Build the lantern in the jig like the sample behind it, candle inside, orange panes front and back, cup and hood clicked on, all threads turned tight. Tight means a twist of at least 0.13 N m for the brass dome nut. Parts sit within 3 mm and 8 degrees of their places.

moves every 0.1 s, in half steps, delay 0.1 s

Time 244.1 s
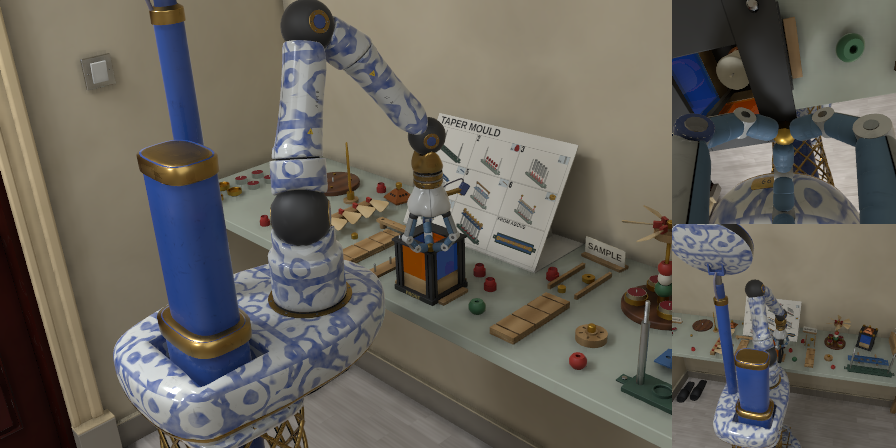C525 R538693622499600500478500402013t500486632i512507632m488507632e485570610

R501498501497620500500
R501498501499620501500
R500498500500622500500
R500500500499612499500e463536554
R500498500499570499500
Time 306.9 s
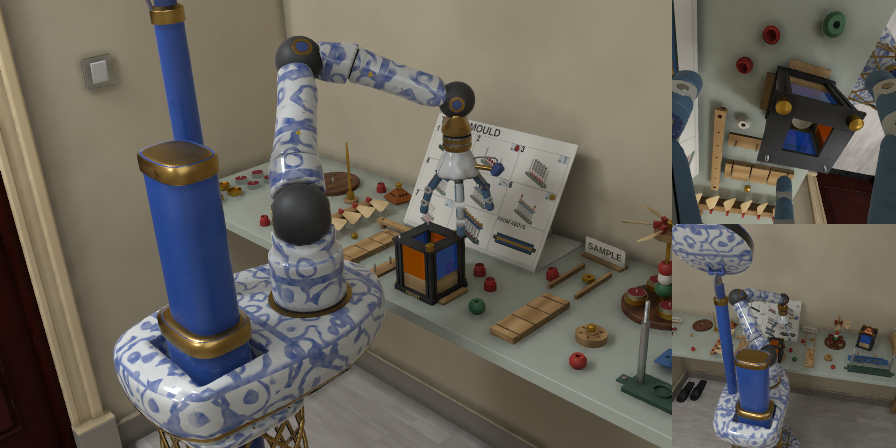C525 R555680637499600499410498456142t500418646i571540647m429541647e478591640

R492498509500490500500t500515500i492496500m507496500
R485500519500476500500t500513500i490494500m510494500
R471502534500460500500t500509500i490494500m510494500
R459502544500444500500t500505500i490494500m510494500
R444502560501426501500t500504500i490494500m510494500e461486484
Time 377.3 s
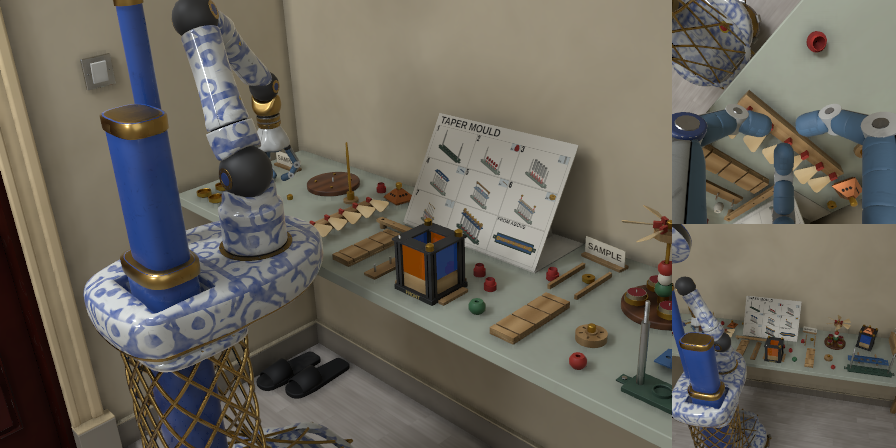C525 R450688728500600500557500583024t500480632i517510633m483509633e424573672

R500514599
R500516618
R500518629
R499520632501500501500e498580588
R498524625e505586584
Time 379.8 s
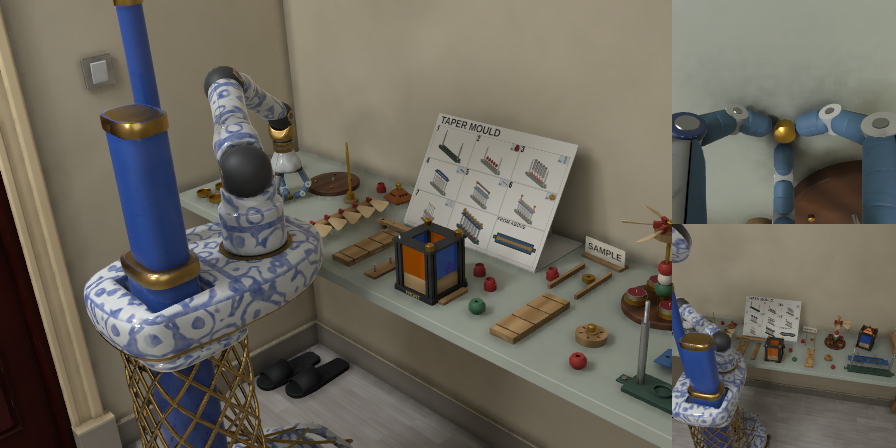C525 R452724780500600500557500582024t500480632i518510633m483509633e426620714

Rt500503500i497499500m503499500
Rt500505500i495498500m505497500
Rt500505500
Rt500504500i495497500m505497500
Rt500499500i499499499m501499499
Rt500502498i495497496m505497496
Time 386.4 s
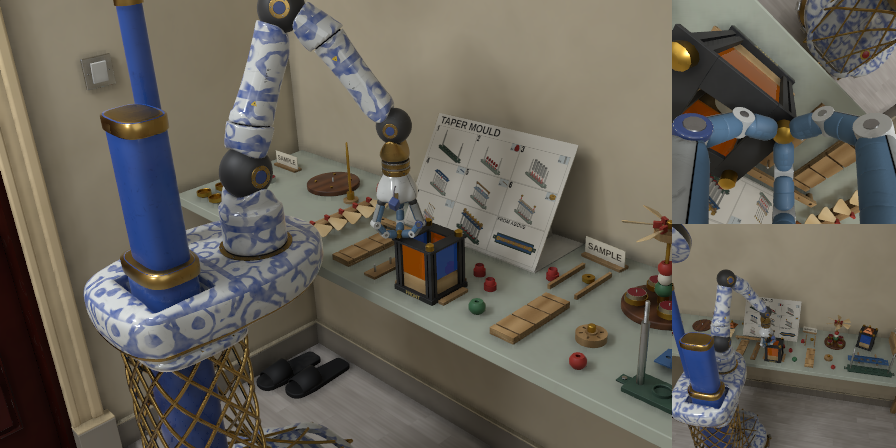C525 R522692640500600501435499576013t500485632i513506632m489506632e471567652

R500500500499620501500e501510534
R499500501499620501500
R499500501500620500500e500512543
R499500501500620500500
R499500501500620500500
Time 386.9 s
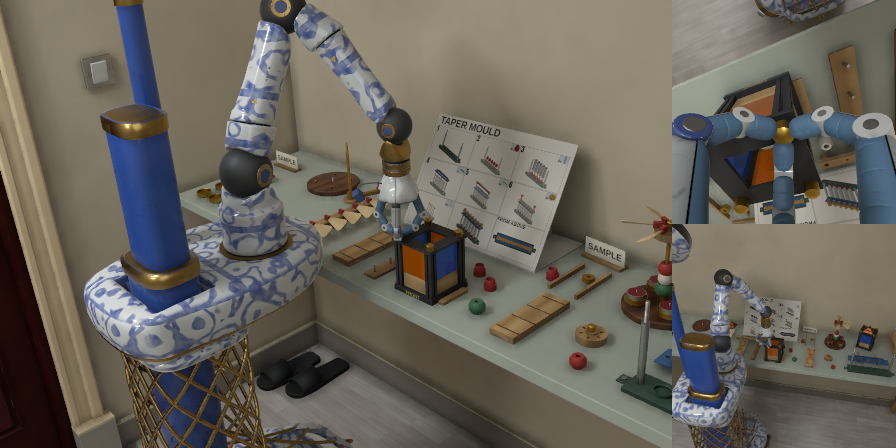C525 R522692639499600500538500592013t500485632i513506632m488506632e472570662

R499500501500620500500e500522551
R499500501500620500500
R497500503500620500500e501532561
R497500503500620500500
R497500503499618501500
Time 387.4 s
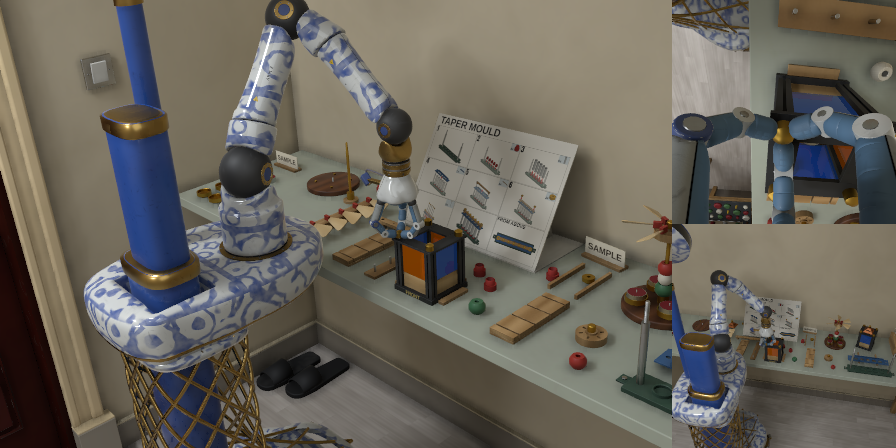C525 R522692639499600501600501507013t500485632i513506632m488507632e472577677

R499500501500620500500e505544563
R499500501499620499500
R498500504499620499500
R498502504500620500500
R497502503500620500500e508554549
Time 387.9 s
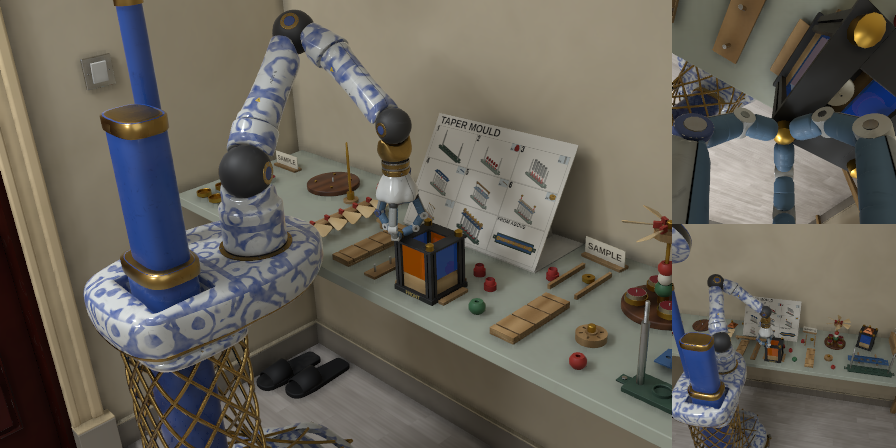C525 R522692639500600500551500414013t500486631i513507632m488507632e474589691

R499500501500620500500
R500502503500622500500t500506496i490495493m509493494
R499502501500620500500e509554537
R499502501499620501500
R499502501499620501500
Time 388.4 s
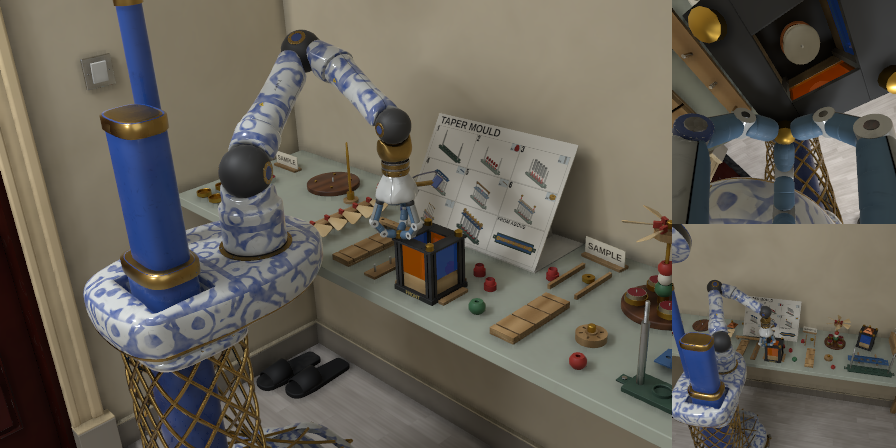C525 R522692639499600500446500416013t500486631i513508632m488507632e476603702

R499502501500620500500e508550525
R499502501500622500500
R499502501500622500500e510548520
R499502501500622500500
R499502501499620501500e509544516
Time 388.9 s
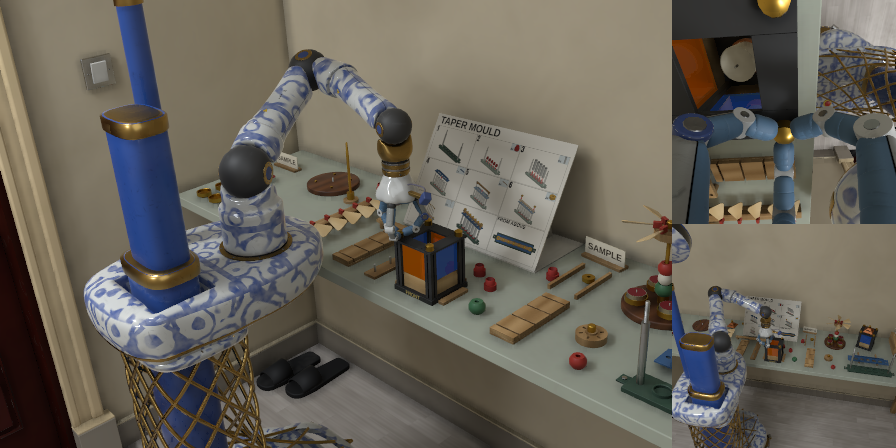C525 R522692639500600500401500510013t500485631i513507632m489506632e479615707

R499502501499620501500
R499502501500612500500e508542512
R497502500500572500500
hold
hold
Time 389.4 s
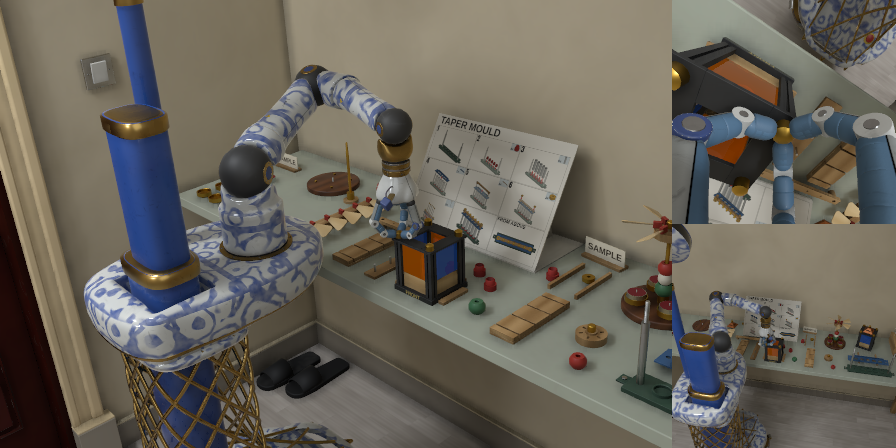C525 R523692640499600500435500576013t500485632i513506632m488506632e480623709

R497500500500500500500
hold
Rt500506496i492497495m506497496
Rt500502499i497499499m502499499
Rt500499500i501500500m500501500
Rt500499500i501501500m499500500
R499502501t500498500i502501500m499501500
Rt500498500i502502500m498501500
Rt500497500i502502500m498502500
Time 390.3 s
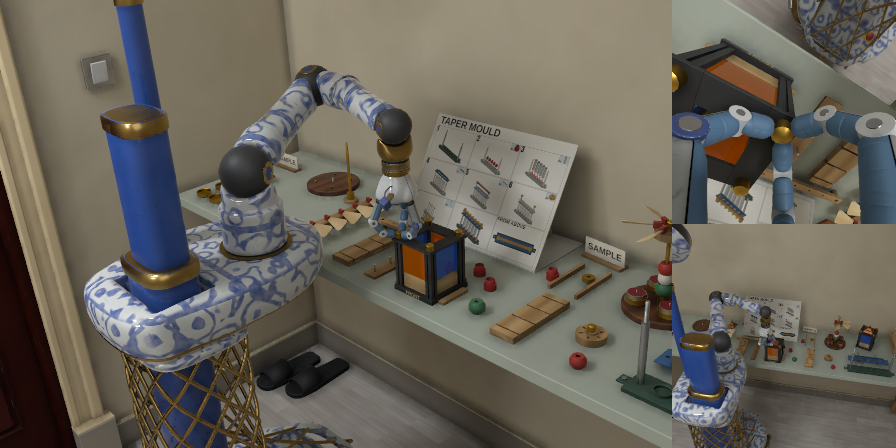C525 R522692640499600500435500576018t500481632i515508632m486507633e480623709

R499500499
hold
Rt500501500i501501500m498502500
R500500500500492500500t500501500
R500500500501452501500
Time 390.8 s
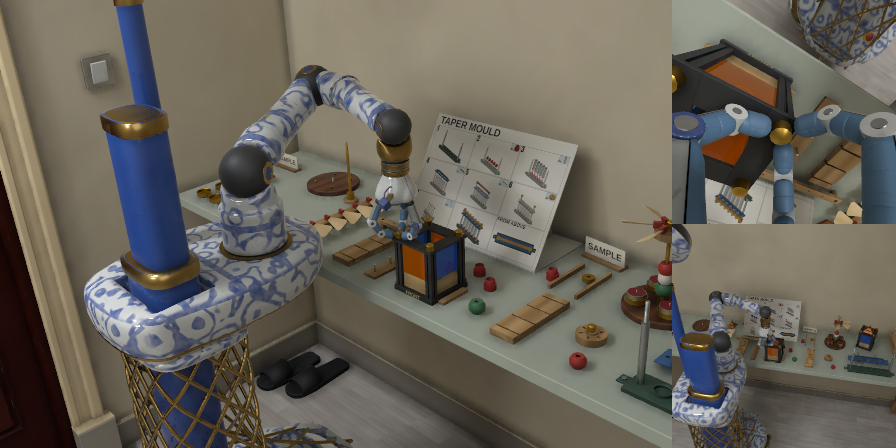C525 R522692640499600500433500574023t500480632i517509632m484509633e480623709

R500500500501408501500m499501500e495468491
R500498500500384500500
R500498500500382500500e491462490
R500498500500382500500
R501500499500380500500e493458483
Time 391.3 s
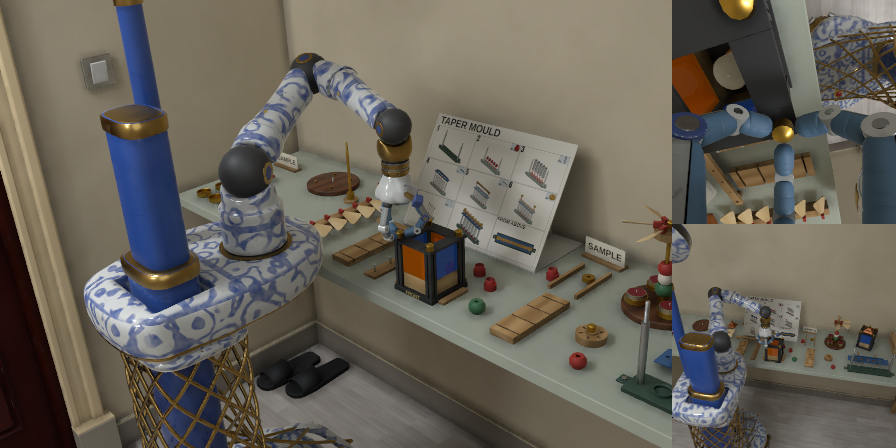C525 R522692640499600500401499486023t500480632i517510632m483510633e478613706

R500500500501380501500
R501498501501380501500e494458478
R503498500501382499500
R501500499501382499500e490454474
R500500500500380500500
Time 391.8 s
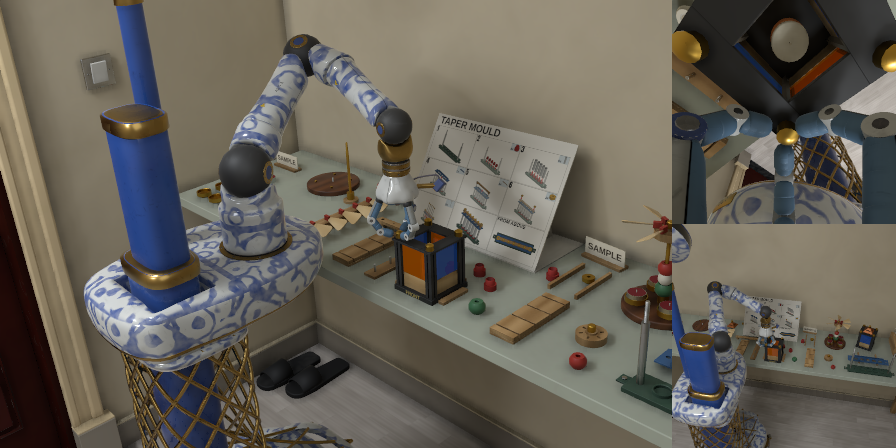C525 R522692640499600501466500406024t500480632i517510632m483510633e476600700

R500498500500380500500e491452468
R500498500500380500500
R500500500500382500500
R500500500501380501500e494454454
R500498500501382501500
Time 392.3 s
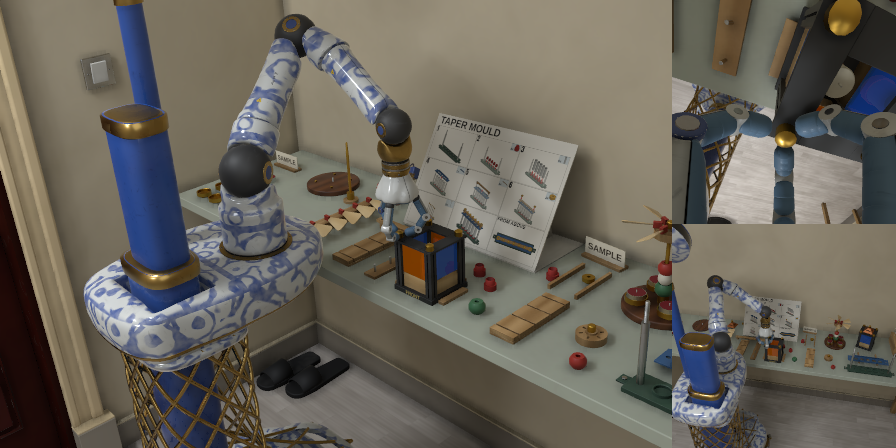C525 R522692640499600500569501427024t500480632i517510632m483510633e474587689

R501498499500380500500
R501498499500382500500e495456446
R500500500500382500500
R501500501500382500500e497466446
R500498500500380500500
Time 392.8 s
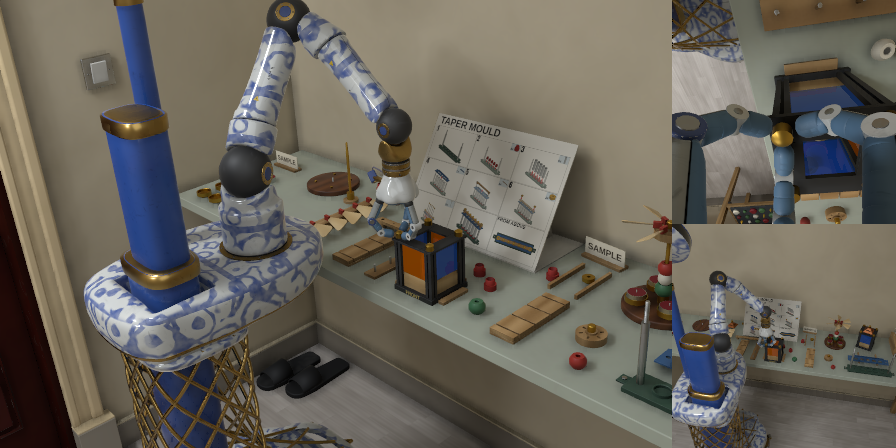C525 R522692640499600500596501528024t500480632i517510632m483510633e472576675

R500498500500382500500
R500500500500380500500e500478449
R500500500500382500500
R500500500500382500500
R500500500500382500500
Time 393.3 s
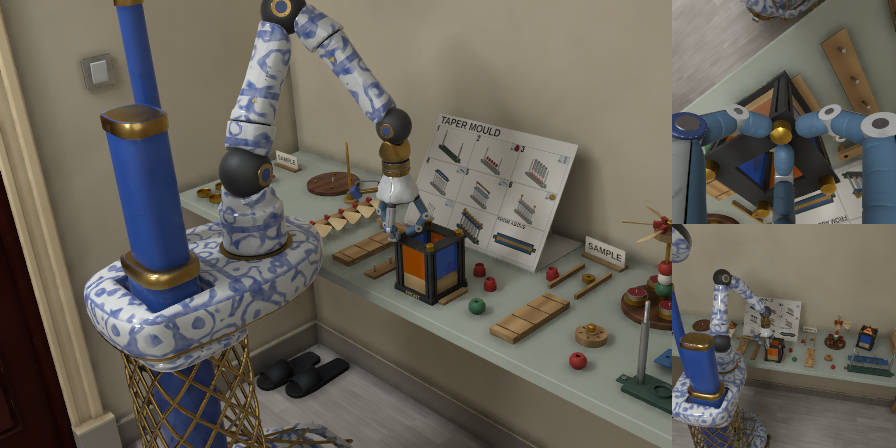C525 R522692640500600500519500598024t500480632i517510632m483510633e471570660

R500500500499382501500e500492467
R500498500499382501500
R500500500501380501500
R500500500501388501500t500503500i498499500m502499500e503494476
R500500500500430500500t500505500i496498500m504497500
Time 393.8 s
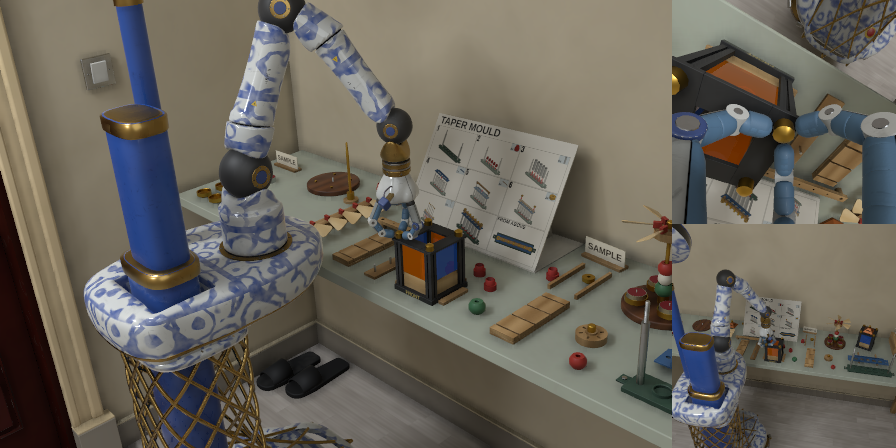C525 R522692640499600500423499563023t500481632i517510632m483510633e472568652

R500498500500474500500
Rt500504500i498499500m504497500
R500500500t500498500i501500500m505498500
Rm505498500
Rt500501499i497498498m502499498
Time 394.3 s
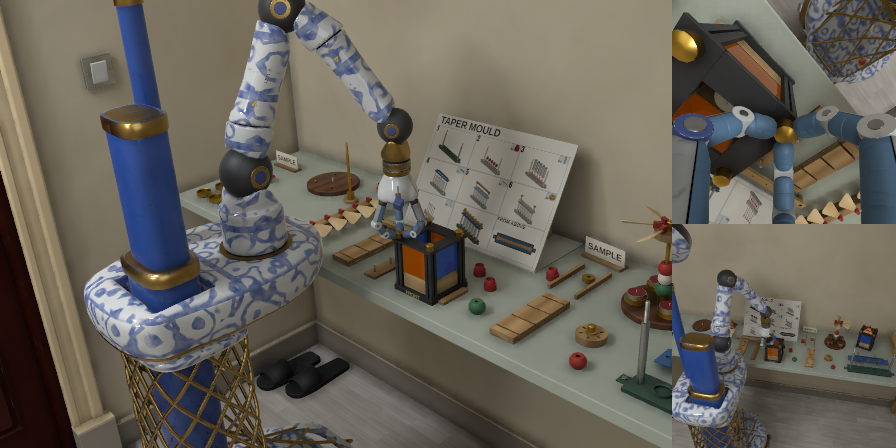C525 R522692640499600500416499554016t500483633i516509633m489506633e472567651

Rt500506498i493496496m505497496
R500500500500508500500
R500500500500550500500t500505497i493496495m506497495
R500500500500592500500t500506497i492495495m507496495
R500500500500614500500t500507496i491495494m508496494e498506531
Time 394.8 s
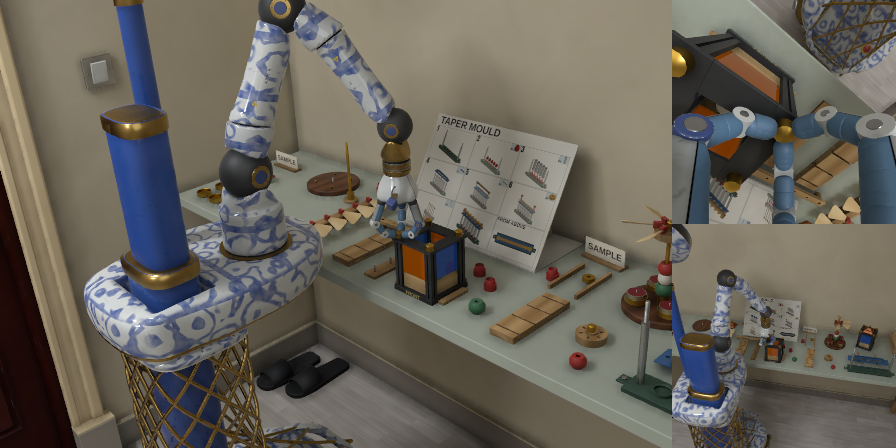C525 R523692640499600500439499579013t500485632i514508632m489506632e472568653

R499498501499618499500t500507495i489494493m509495493
R499498501499620499500t500508494i489494492m510494492
R497500500500620500500t500509494i488494492m511494492e500512543
R499500501500620500500i489494492
R497498503500618500500
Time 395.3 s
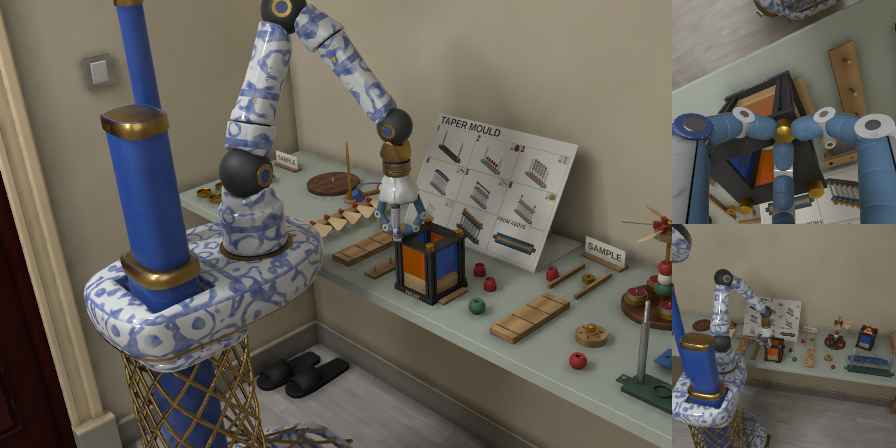C525 R523692639499600500543500590012t500485632i513508632m489505632e472571663

R497498503500618500500e500524554
R497500503500618500500
R498500504500620500500
R498500504500620500500e502538562
R498500504500618500500
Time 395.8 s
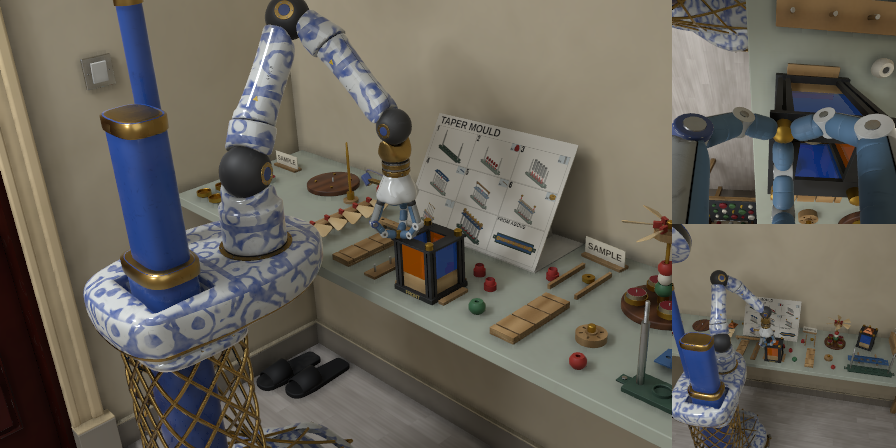C525 R522692639500600500600500504012t500485632i513508632m489506632e472578678

R498500504500618500500e505546563
R498500504501618501500
R500500506500620500500
R500500506500620500500e507554553
R500502506500620500500
